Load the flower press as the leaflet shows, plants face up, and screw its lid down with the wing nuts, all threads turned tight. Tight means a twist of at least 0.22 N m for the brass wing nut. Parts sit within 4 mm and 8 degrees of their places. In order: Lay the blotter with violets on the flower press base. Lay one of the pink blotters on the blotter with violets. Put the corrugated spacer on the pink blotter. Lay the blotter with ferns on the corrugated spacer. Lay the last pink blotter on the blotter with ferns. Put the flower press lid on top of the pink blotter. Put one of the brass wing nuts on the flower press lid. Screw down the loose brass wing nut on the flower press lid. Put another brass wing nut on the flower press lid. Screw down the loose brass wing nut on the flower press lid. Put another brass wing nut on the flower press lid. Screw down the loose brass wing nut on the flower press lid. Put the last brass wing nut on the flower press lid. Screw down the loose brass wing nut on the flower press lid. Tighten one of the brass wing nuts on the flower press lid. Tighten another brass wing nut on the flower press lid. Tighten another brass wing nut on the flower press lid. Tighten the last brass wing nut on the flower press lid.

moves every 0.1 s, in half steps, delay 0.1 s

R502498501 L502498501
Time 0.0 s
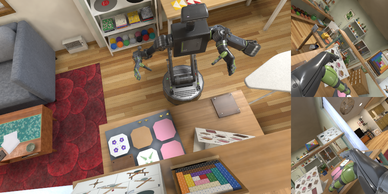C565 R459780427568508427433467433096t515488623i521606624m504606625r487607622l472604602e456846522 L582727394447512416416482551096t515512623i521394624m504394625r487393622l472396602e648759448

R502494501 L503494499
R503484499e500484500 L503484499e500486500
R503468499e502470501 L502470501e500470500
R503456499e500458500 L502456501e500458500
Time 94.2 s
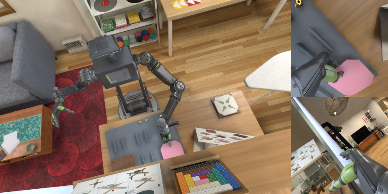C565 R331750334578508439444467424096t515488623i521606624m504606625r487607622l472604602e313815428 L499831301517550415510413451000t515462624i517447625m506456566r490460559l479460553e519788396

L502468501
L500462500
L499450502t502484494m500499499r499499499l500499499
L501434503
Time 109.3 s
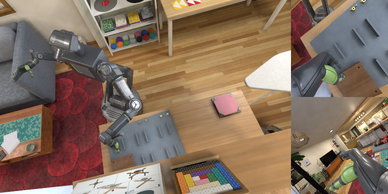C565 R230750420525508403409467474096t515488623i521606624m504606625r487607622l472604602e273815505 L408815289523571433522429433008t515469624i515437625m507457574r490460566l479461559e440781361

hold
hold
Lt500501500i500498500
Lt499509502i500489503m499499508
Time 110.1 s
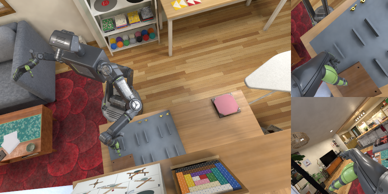C565 R230750419525508403409467474096t515488623i521606624m504606625r487607622l472604602e273815505 L408815289523571433522429433061t515497627i517407627m504436616r490460566l479461559e440781361

Li505492498m502470503
Lm502488499
hold
L500500500t500490501i501511501m500512500
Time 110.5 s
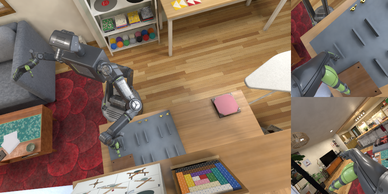C565 R230750419525508403409467474096t515488623i521606624m504606625r487607622l472604602e273815505 L408815289523571433522429433096t515512623i523395625m506395625r490460566l479461559e440781361

L501504498t500484501m500512500
L499506497t500485501i500512500m500512500
L498506496t500488500i500510499m500512500
L499506495t500487500i500510500m500512500
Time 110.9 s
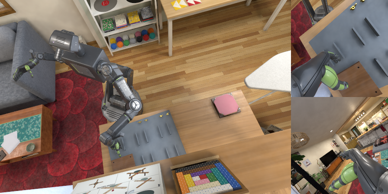C565 R230750419525508403409467474096t515488623i521606624m504606625r487607622l472604602e273815505 L408816288523571433522429433073t515496625i524409626m506408625r490460566l479461559e440781361

L499506495t500487500i500512500m500512500
L499506495t500489500i500512500m500512500
L499506495500502500500t500491500i500512500m500512500
L499508495t500498500i500501500m500502500
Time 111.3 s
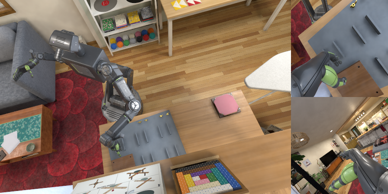C565 R230750419525508403409467474096t515488623i521606624m504606625r487607622l472604602e273815505 L407818287523571433522429433044t515482625i524423625m506424626r490460566l479461559e439781360

L499508497t501487497i499506499m500506498r500500498l500500498
L499506497t500499500i500502500m500502500r500499500l500501500
L498506496t501488497i499509498m500509498r500500499l500500499
L499506495t499503501i501501500m500500501r500500501l500500501
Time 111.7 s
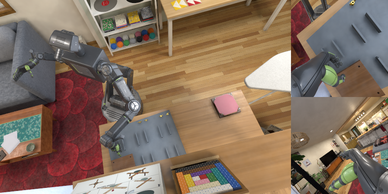C565 R230750419525508403409467474096t515488623i521606624m504606625r487607622l472604602e273815505 L407820285522571433522429433029t516474624i523430625m506431625r490460565l479461559e437782360

L499506495
L498506496
L498506496
L500506496500502500500
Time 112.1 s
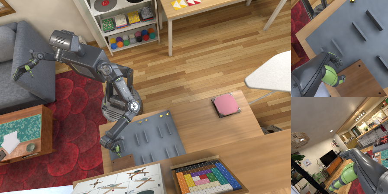C565 R230750419525508403409467474096t515488623i521606624m504606625r487607622l472604602e273815505 L406822284522571433522429433031t515476624i524430625m506430625r490460566l478461559e437782359

L500506496
L499508497
L498508496
L499508495
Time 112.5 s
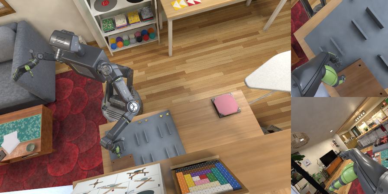C565 R230750419525508403409467474096t515488623i521606624m504606625r487607622l472604602e273815505 L406824283522571433521430432032t515476624i524430625m506430625r490460566l478461559e436783359

L499510495
L500516496
L501526494
L503526490
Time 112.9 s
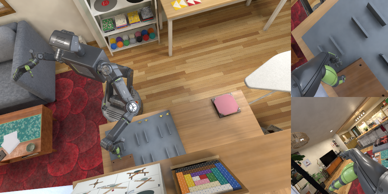C565 R230750419525508403409467474096t515488623i521606624m504606625r487607622l472604602e273815505 L406827281522571433521429432032t515476624i524430625m506430625r490460566l478461559e434783359

L505516484
L507506479
L508500477
L508498477
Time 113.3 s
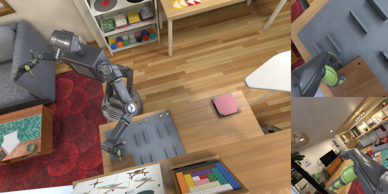C565 R230750419525508403409467474096t515488623i521606624m504606625r487607622l472604602e273815505 L407831278522571433521430432031t515476624i524430625m506430625r490460566l478461559e432784358

L507498476
L506498482492500498500t500496500i500504500m500504500
L503498495479500493500
L501498505468500491500t500497500i499500500m500501500
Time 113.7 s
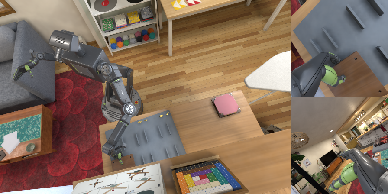C565 R230750419525508403409467474096t515488623i521606624m504606625r487607622l472604602e273815505 L408831273523568430521427435028t515475624i524431625m506432625r490460566l478461559e429783356

L499498509467502490500t501489497i499503499m500503498r500500498l500500498
L498496508473502491500t502480493i498508497m500507496r500500497l501500497
L499498506486500496500t502479492i499510497m500509496r500500497
Lt501485495i499509498m500509497r500500497l501499497
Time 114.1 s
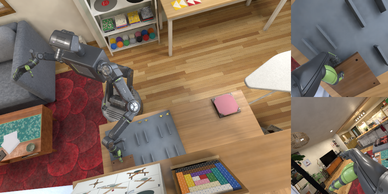C565 R230750420525508403409467474096t515488623i521606624m504606625r487607622l472604602e273815505 L409830274526550417515413452010t516461620i523436623m506436623r490460563l479461557e437786362

Lt500494498i500506499m500507498r500500497
Lt501486495i499510498m499511496r500500497l500500498
Lt502480491i499512496m499513494r500500497l500500498
Lt503477490i498514496m499515494l500499498
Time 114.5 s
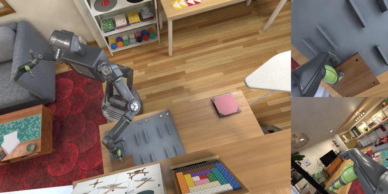C565 R230750419525508403409467474096t515488623i521606624m504606625r487607622l472604602e273815505 L408830274526550417515413452009t516461621i523438624m506438624r490460560l479460554e437786362

Lr500499497l500499498
Lt503477489i498514495m499515494l500499498
Lt503476489m499516493
L500498500500500500500i498514495r499499499l500499499
L500494500
L499484502
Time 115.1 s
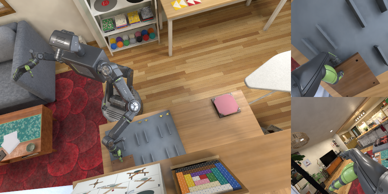C565 R230750419525508403409467474096t515488623i521606624m504606625r487607622l472604602e273815505 L408830274526550417515413453007t516461622i523438624m506439624r490459557l478459551e437786362

L501474503r500498499
L501468503
L499460502
L499448502t503472487i499514495m499515493
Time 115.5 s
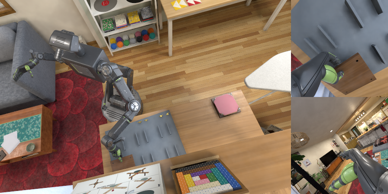C565 R230750419525508403409467474096t515488623i521606624m504606625r487607622l472604602e273815505 L408825274526550417515413452007t516462622i522440624m506440624r490457556l478458551e438784361

L499432502
L501418503
L505414512498502499500t504471485
L513422526494504499500
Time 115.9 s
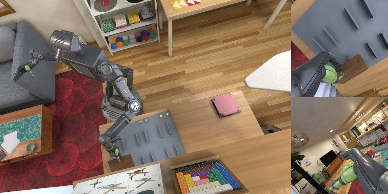C565 R230750419525508403409467474096t515488623i521606624m504606625r487607622l472604602e273815505 L408812274526550418515414452006t516463623i523441624m506442623r490457556l478458551e438780359

L522442545489510498500t503469484i498512496m499512495
L536472567484518495500
L544496580480524495500
L545508586477526496500
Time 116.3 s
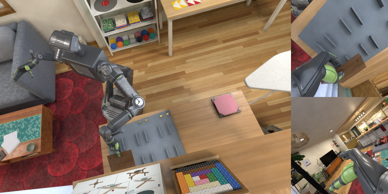C565 R230750419525508403409467474096t515488623i521606624m504606625r487607622l472604602e273815505 L413800283520544412510410457006t516463623i523441624m506442623r490457556l478458551e450775366

L543512585477526496500
L539512580479526497500
L536512578482526499500e540328583
L539512577481524501500
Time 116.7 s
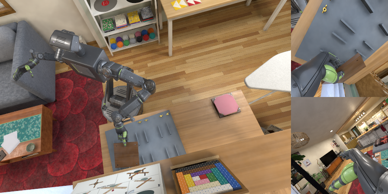C565 R231750420525508403409467474096t515488623i521606624m504606625r487607622l472604602e273815505 L422802300504528404501404472006t516463623i523441624m506442623r490457556l478458551e471752388

L544512580480524502500
L536510569485522503500m500511496
L525506549489514503500e510482559
L521504533490510501500e515516555
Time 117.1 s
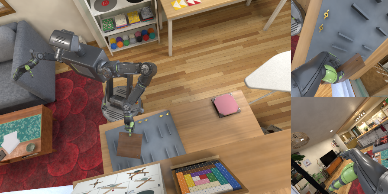C565 R230750420525508403409467474096t515488623i521606624m504606625r487607622l472604602e273815505 L430805317487515402498401485006t516463623i523441624m506442623r490457556l478458551e473727403

L516504528493510500500e520536565
L516504528493510500500e521546572
L514506529492508502500e516546569
L509504521495506501500e510532552
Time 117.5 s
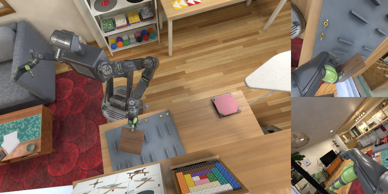C565 R231749420525508403409467474096t515488623i521606624m504606625r487607622l472604602e273815505 L434806325478509403498400492006t517463623i523441624m506442624r490457556l478458551e478735421

Le502514520
hold
hold
hold
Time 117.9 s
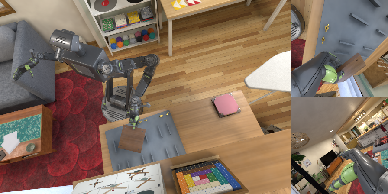C565 R231750420525508403409467474096t515488623i521606624m504606625r487607622l472604602e273815505 L435807327476507403498400493006t517463623i523441624m506442624r490457556l478458551e478737423

hold
L498496499497500501500
L498496496
Lt502469483m499511495
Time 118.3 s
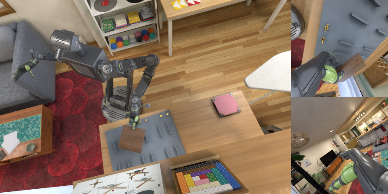C565 R231750420525508403409467474096t515488623i521606624m504606625r487607622l472604602e273815505 L435807327476507403498400493006t517463623i523441624m506442624r490457556l478458551e478737423

hold
hold
B499501501
B496506505
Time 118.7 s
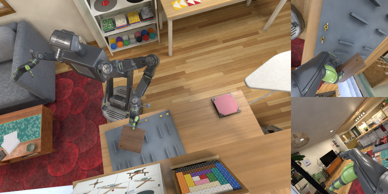C565 R231750420525508403409467474096t515488623i521606624m504606625r487607622l472604602e273815505 L435806326476507403499400494006t516462623i523441624m506442624r490457556l478458551e478737423

B491514513
B484523522
B478532529
B473539536
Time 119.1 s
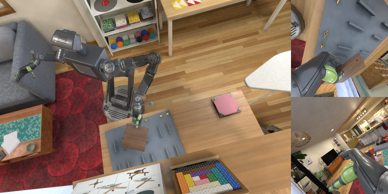C565 R239750415530508405410468470096t515488623i521606624m504606625r487607622l472604602e281815502 L448806332481507402498400493006t516462623i523441625m506442624r490457556l478458551e490737433

B469544541
B465548546
B462552549
B460554551
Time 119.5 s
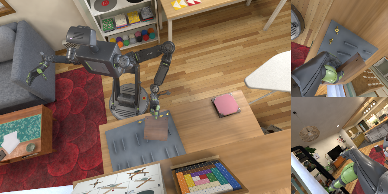C565 R265750408540508409414467460096t515488623i521606624m504606625r487607622l472604602e294815499 L482807348492507401500400493006t516462623i523441625m506442624r490457556l478458551e509737450

B460554551
B461554551
B463552549
B465548546
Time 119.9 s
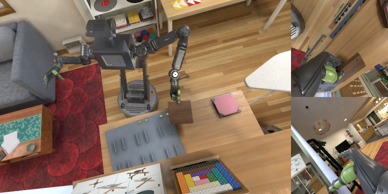C565 R302749403553508416422467447096t515488623i521606624m504606625r487607622l472604602e316815497 L525807377507507400501400493006t516462623i523441625m506442624r490457556l478458551e536737482

B469543541
B474537535
Lt501469483m500510496 B479530528
B484522521
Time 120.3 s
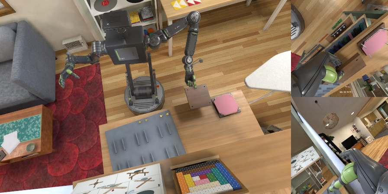C565 R332749403563508423429467438096t515488623i521606624m504606625r487607622l472604602e334815498 L556806405520507402502400494006t516462623i523441625m506442624r490457556l478458551e554737511

B491513512
B497505505
hold
hold
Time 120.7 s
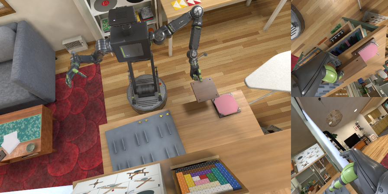C565 R342749404567508426431467435096t515488623i521606624m504606625r487607622l472604602e339815498 L566807415524507403502400494006t516462623i523441625m506441624r490457556l478458551e559737520

hold
hold
hold
hold
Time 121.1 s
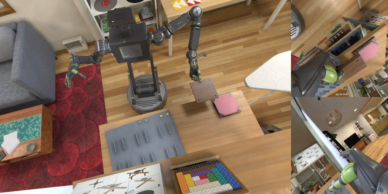C565 R341750403567508426431467435096t515488623i521606624m504606625r487607622l472604602e339815498 L565806414524507403502400494006t516462623i523441625m506441624r490457556l478458551e559737521

hold
hold
L509486489
L525474480e501488494
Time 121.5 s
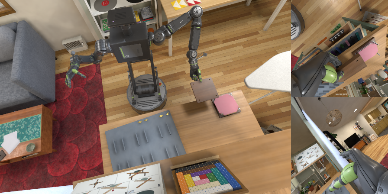C565 R341750403567508426431467435096t515488623i521606624m504606625r487607622l472604602e339815499 L565806415524507403502400494006t516462623i523441625m506441624r490457556l478458551e559736520

L540466470e503490490
L550464462500498500500e507486479
L562470453
L570480446
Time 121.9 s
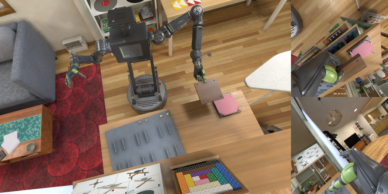C565 R341750404567508426431467435096t515488623i521606624m504606625r487607622l472604602e339815499 L573800409524507403502400493006t516462623i523440625m506441624r490457556l478458551e560734517

L574498443
L570514446498498499500
L561524454
L549526463
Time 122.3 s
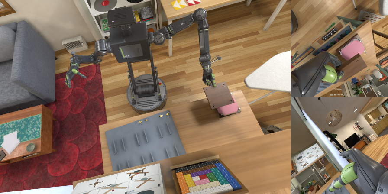C565 R341750403567508426431467435096t515488623i521606624m504606625r487607622l472604602e339815499 L589800398525507404502400493006t515462623i523440625m506441624r490457556l478458551e564732504

L536524474
L524518482
L510508490
L502500497
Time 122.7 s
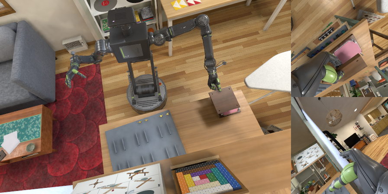C565 R341750403567508426431467435096t515488623i521606624m504606625r487607622l472604602e339815499 L598807391526507404502400494006t515462623i523440625m506441624r490457556l478458551e567737496

L500496500501498498500
hold
hold
hold
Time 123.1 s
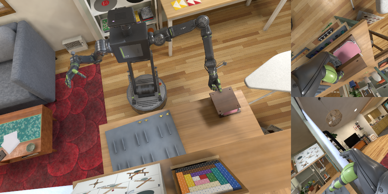C565 R341750403567508426431467435096t515488623i521606624m504606625r487607622l472604602e339815499 L598807391527507404502400493006t515462623i523440625m506441624r490457556l478458551e567737496

hold
L497496498
Lt503469483i499512496
hold
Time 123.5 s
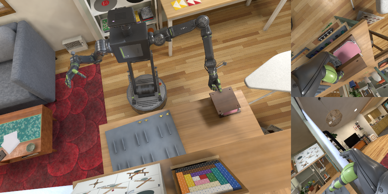C565 R341750403567508426431467435096t515488623i521606624m504606625r487607622l472604602e339815499 L598807391527507404502400493006t515462623i523440625m506441624r490457556l478458551e567737496

hold
L512508500497502498500
L527522502
L534532501497502498500
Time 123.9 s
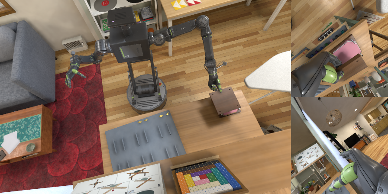C565 R341750403567508426431467435096t515488623i521606624m504606625r487607622l472604602e339815499 L599808391526506404501400494006t516462623i524440625m506440624r490457556l478458551e567738495

L534532501496502495500e506504466
L525528501e504504470
L516522500497500498500
L510518499
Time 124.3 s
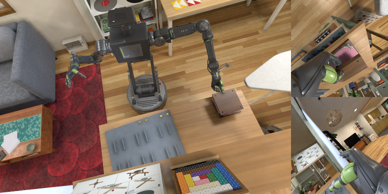C565 R341749403567508426431467435096t515488623i521606624m504606625r487607622l472604602e339815499 L606816392525504403499400496006t516461623i524440625m506440625r490457556l478458551e568740489

L504518500
L502510501
hold
hold
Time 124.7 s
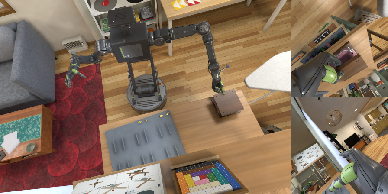C565 R341750403567508426431467435096t515488623i521606624m504606625r487607622l472604602e339815499 L607819392525503403499400497006t516461623i524440625m506440625r490457556l478458551e569743488

hold
L503498499500500500500
L504502500501500503500t504469483i497513495m499512495
L503504499
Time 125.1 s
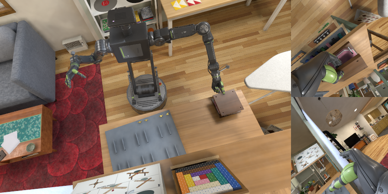C565 R341750403567508426431467435096t515488623i521606624m504606625r487607622l472604602e339815499 L607819392526503403499400497006t516461623i524440625m506440625r490457556l478458551e569742488

L498504499
L498502496
L498502499500500500500
L498504499
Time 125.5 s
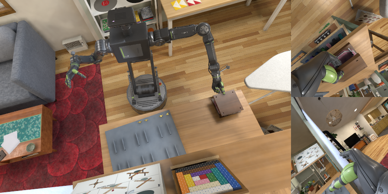C565 R341750403567508426431467435096t515488623i521606624m504606625r487607622l472604602e339815499 L608821392526504403501400496006t516461623i523440625m506440625r490457556l478458551e569742486

L500504500
L498504499
L498504499
hold
